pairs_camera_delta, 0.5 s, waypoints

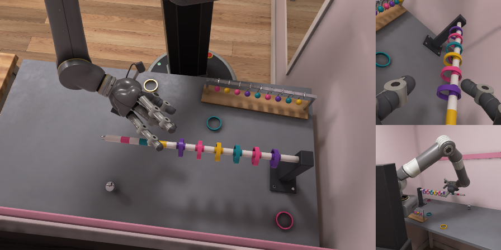R -55 -24 811, 85 43 31, 6 50 -86, 67, tips 0 -46 176, 30 124 157, 0 44 178, -30 125 157. Base. Camera 1784, 0 -38 -92

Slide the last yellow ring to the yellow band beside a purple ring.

position x=-34 y=-61 z=+7 rotation rx=+32.7 ry=-10.6 rz=+0.0 grip=+1 thumb thumb_x=+0 thumb_y=+0 thumb_z=+0 index index_x=+0 index_y=+0 index_z=+0 middle middle_x=+0 middle_y=+0 middle_z=+0 ring ring_x=+0 ring_y=+0 ring_z=+1 | base forward=+0 left=+0 turn_left=+0.0
